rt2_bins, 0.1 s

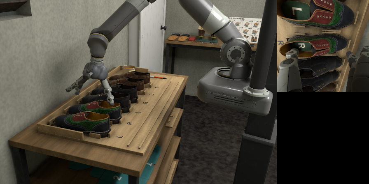R 632 246 127, 14 3 -99, 97 20 14, 152, tips 0 -93 176, 30 123 159, 0 91 178, -30 125 157. Base. Camera -135 1151 641, 46 -80 -39, -86 -50 2

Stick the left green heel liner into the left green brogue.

0 125 128 120 128 129 128 0 128 128 128 128 128 128 128 128 128 128 128 128 128 128 128
